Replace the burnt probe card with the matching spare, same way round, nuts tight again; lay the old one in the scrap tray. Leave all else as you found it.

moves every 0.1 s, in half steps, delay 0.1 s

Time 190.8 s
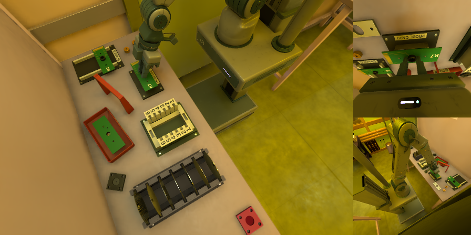C568 R463634350466592482548501412022e527507384

hold
R500506500
R500512500
R500516500
R500514500
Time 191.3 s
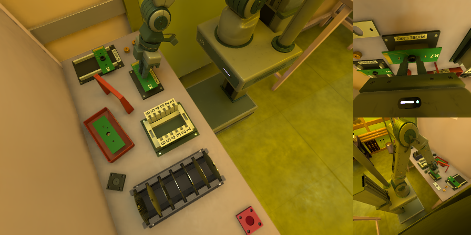C568 R463636350465592482548501412022e526507383

R500510500
R500506500500500500513
hold
R500502500
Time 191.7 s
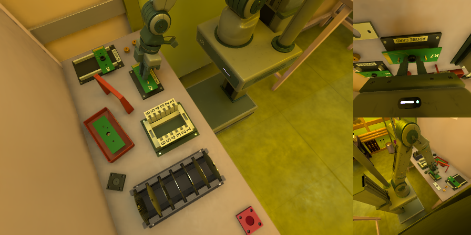C568 R463638350466592482548501412022e524508382

hold
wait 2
R500484500
R501468503500496500500
R500460516507482499500
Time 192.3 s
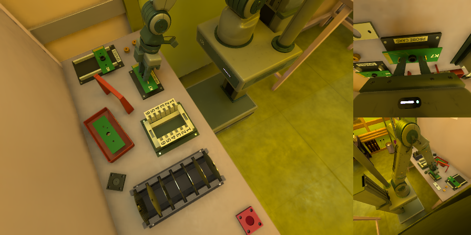C568 R463637350466592482548501412035e525507383

R500468534517464498520
R499480547525446495500
R500490559531432494500
R500498564530426491500e491500529
